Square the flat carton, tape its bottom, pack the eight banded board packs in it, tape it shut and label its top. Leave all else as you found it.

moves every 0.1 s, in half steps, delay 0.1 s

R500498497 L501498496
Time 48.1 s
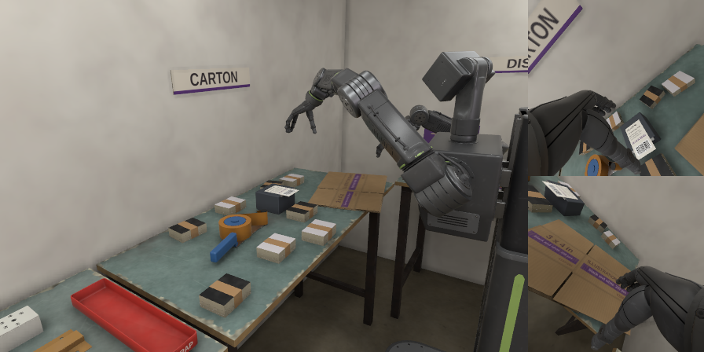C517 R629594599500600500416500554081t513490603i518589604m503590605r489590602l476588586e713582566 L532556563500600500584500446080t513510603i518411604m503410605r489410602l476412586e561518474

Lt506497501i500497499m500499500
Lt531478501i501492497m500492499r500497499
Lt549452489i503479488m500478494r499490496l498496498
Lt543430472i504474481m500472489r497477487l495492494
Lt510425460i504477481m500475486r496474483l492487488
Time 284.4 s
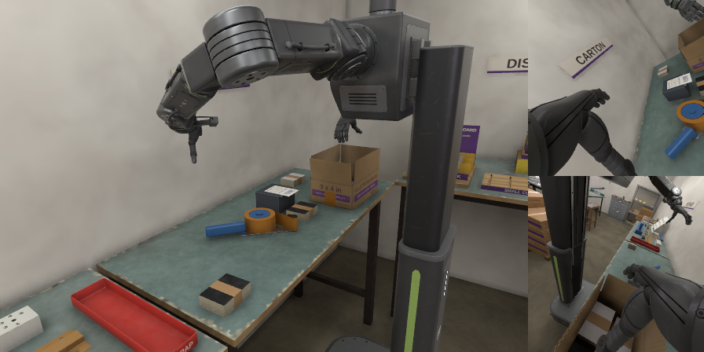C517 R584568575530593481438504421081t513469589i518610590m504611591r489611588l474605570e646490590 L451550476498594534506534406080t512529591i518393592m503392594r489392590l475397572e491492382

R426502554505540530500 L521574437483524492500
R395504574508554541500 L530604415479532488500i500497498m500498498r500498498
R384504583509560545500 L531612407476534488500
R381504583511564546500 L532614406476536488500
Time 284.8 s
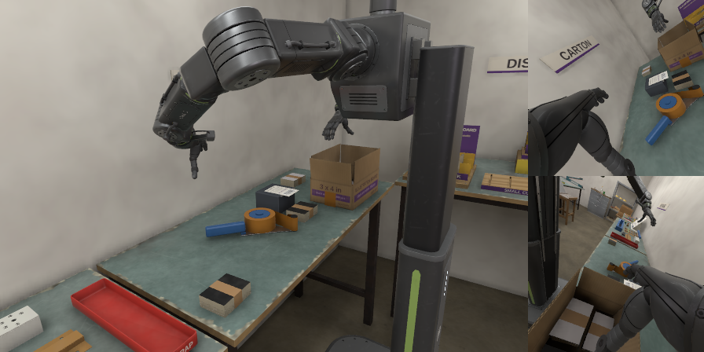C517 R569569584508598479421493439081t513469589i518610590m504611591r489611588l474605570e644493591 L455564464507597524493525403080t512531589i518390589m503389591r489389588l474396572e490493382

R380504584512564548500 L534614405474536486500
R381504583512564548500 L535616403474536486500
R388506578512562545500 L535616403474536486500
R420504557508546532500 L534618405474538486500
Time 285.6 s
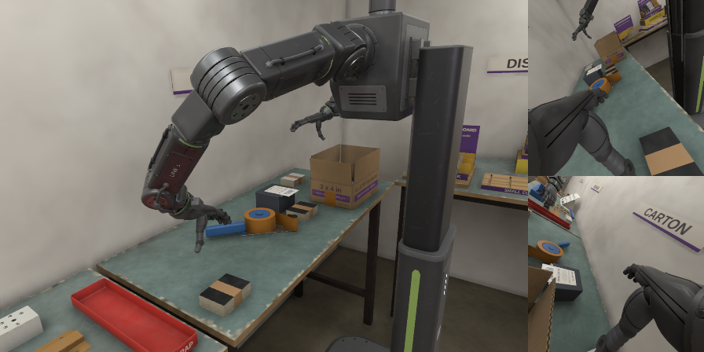C517 R542570602468594492408467479081t513469589i518610590m504611591r489611588l474605570e639501594 L466603432526596490455503411080t512531588i518389589m503389591r489389588l474396571e484508390

L527602432480526492500
L518590456486518495500e487562546
L509576476
L504550490
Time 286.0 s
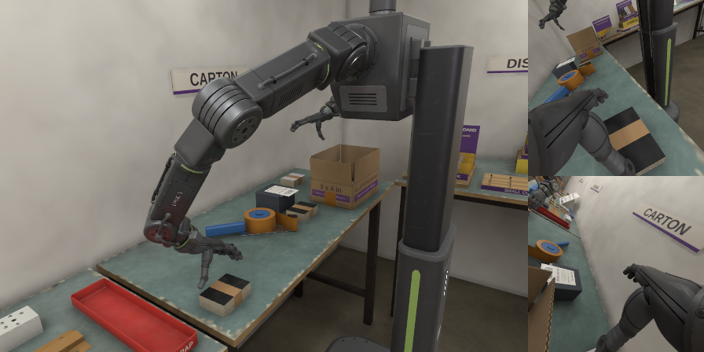C517 R542570602468594492408467479081t513469589i518610590m504611591r489611588l474605570e639501594 L470619423529593479445498417080t512531588i518389589m503389591r489389588l474396571e482519398

hold
hold
hold
hold
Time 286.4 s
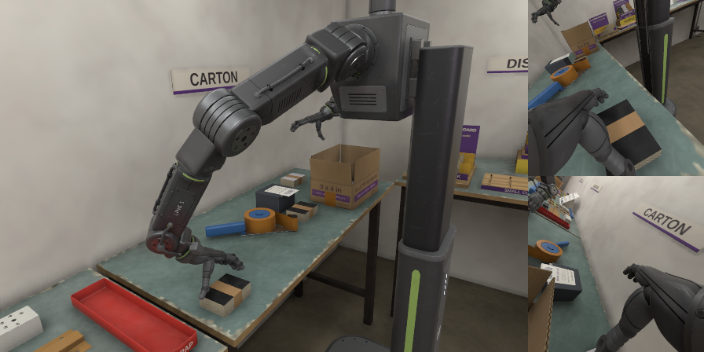C517 R542570602468594492408467479081t513469589i518610590m504611591r489611588l474605570e639501593 L470622422528593478444497417080t512531588i518389589m503389591r489389588l474396571e482521399

hold
L500500500
L500502500t500498503i500503502m500503502r500503502l501503504
L499516496t500492507i500509507m500509507r500508507l502508508
L498530493t500489509i500512509m500512509r500511509l502511510
L498528493t500490507i500511508m500512508r500511509l501510509
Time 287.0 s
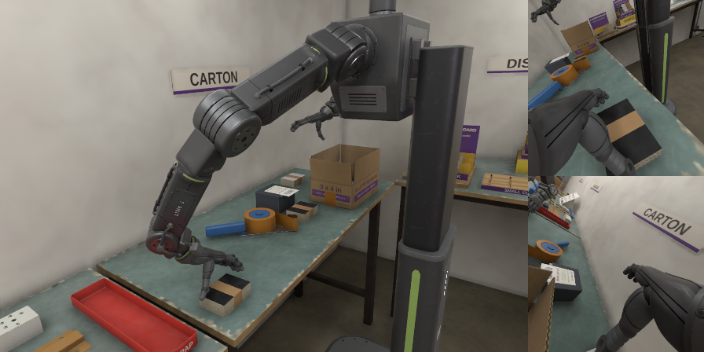C517 R542570602468594492408467479081t513469589i518610590m504611591r489611588l474605570e639501593 L470623422528593478444497417080t512527593i518395594m503395595r489394592l476401577e482524401

Li500512508m500512508r500513508l501510508
Lt500496503i500504503m500502501r500505502l501510507
Lt500500501i500501500r500502501l500501501
L501504496t499496501i499504500m500500498r500502501l500497497
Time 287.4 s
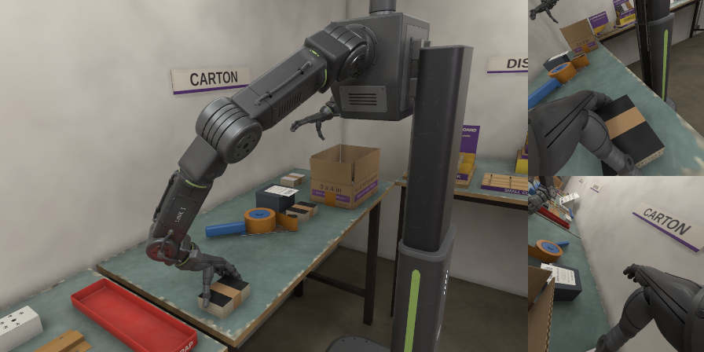C517 R542570603468594492408467479081t513469589i518610590m504611591r489611588l474605570e639501593 L469626422528593478445497417080t513520598i518403600m503404602r490404599l476412586e482525402

Lt500488504i499509503m500505501r500501501l501495496
Lt500486504i499509503r500504501l501497498
Lt500487504i500512504m500509503r500505502l501499499
Lt500483505i500514506m500510504l500503502
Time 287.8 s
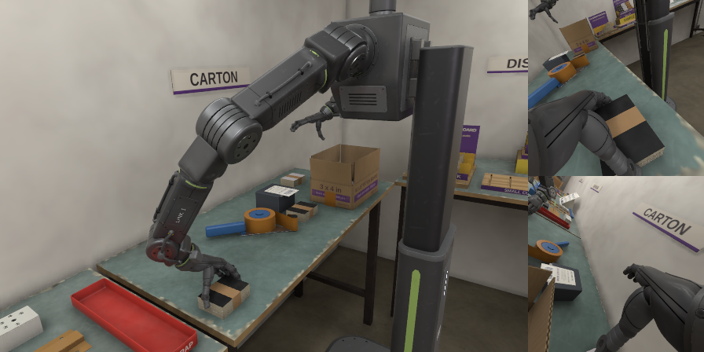C517 R542570602468594492408467479081t513469589i518610590m504611591r489611588l474605570e639501593 L469626422528593478445497417080t513516600i518405600m503405601r490404599l476409584e482526402

Lr499503501l500505503
Lt499483505i499514505
Lt499482505l501502501
Ll501499500
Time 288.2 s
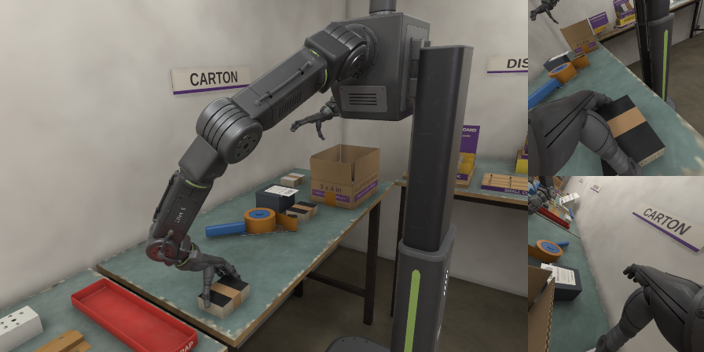C517 R542570602468594492408467479081t513469589i518610590m504611591r489611588l474605570e639501593 L469626422529593478445498417080t513517600i518406602m503407604r489405599l476413586e482526402

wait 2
L501502496
L501498496
L501496496
L501492499
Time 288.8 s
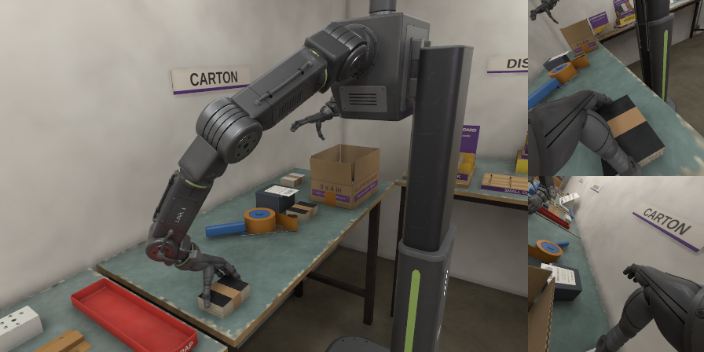C517 R542570602468594492408467479081t513469589i518610590m504611591r489611588l474605570e639501593 L469626422528593478445497417080t513516600i518406602m503407604r489405599l476413586e482525402

L501486499
L501480499
L501470499
L506460506
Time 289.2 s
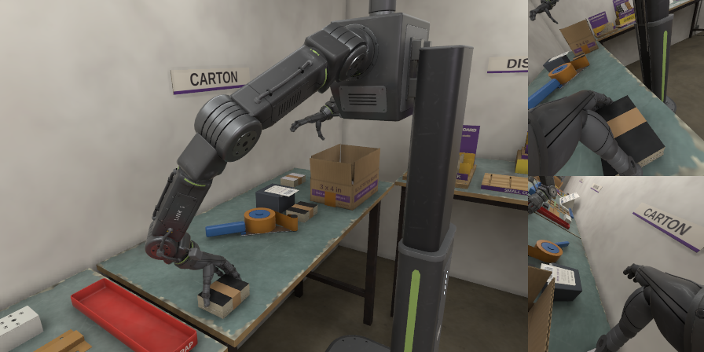C517 R542570602468594492408467479081t513469589i518610590m504611591r489611588l474605570e639501593 L469624421528593478444497417080t513516600i518406602m503407604r489405599l476413586e482523400

L528450538
L555442573500502500500t498482504r501502501l501498499
L575438600
L584436612501504499500
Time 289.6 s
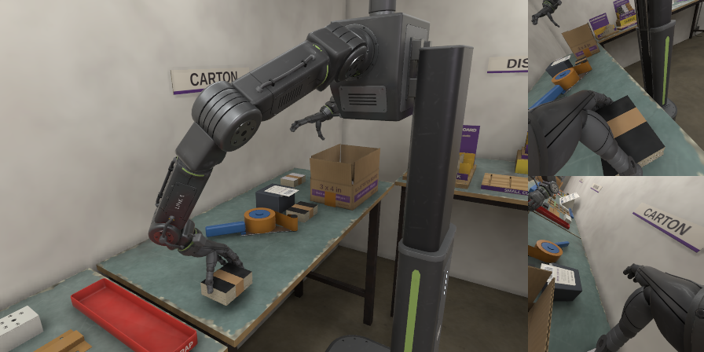C517 R542570602468594492408467479081t513469589i518610590m504611591r489611588l474605570e639501593 L474616428527593477444496417080t513516601i518406602m503407604r490405599l476412586e483515395

L587434617e493472496
L587434617501504499500
L587434617
L587434617501502499500
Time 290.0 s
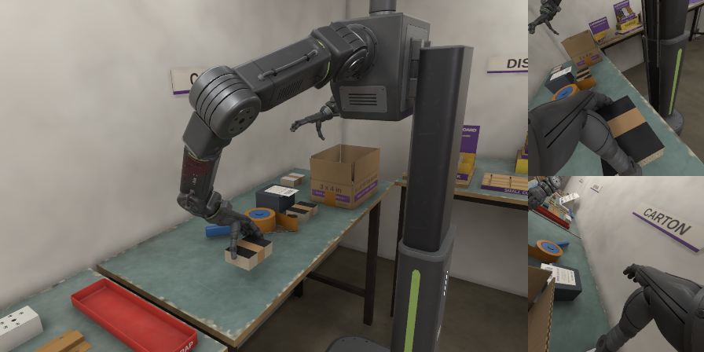C517 R542570602468594492408467479081t513469589i518610590m504611591r489611588l474605570e639501593 L488606447527593476442496419080t512516601i518406602m503407604r490405599l476411585e481511395

L587434617501502499500
L587436617501502499500i499513504m501509501r500504501
L586436616501504499500
L587436614e467526566
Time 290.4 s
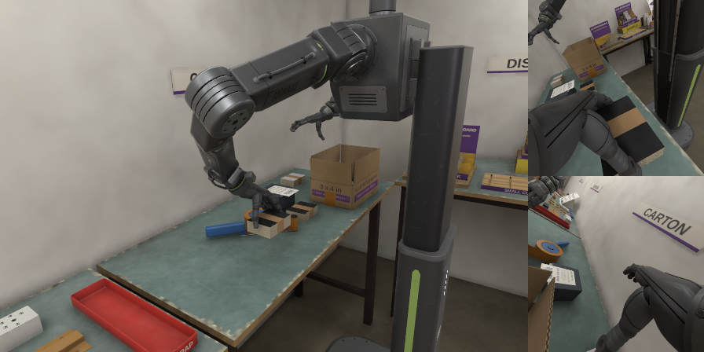C517 R542570602468594492408467479081t513469589i518610590m504611591r489611588l474605570e639501593 L501595467527593476441496420080t512516601i518406602m503407604r490405599l476411585e478514400

L587436614e465528580
L587436614501502499500r500502501l499500500e464528595
L586436613501502499500
L586436613501504499500
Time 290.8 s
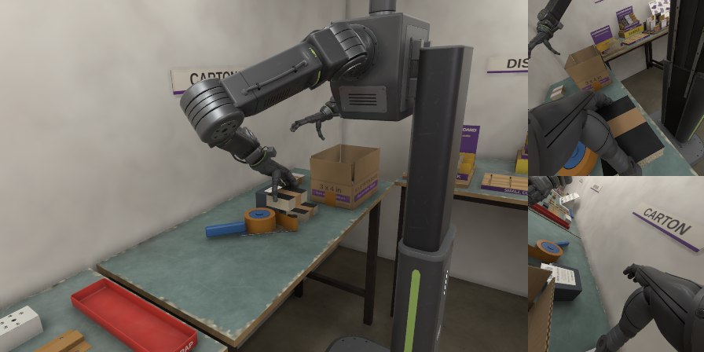C517 R542570602468594492408467479081t513469589i518610590m504611591r489611588l474605570e639501593 L515585486526593475439496421080t512516601i518405601m504407604r490405599l476411585e472519415

L586434613t499483504r500503502l501503502
L587434614
L587436614500502500500
L586436613r500506502
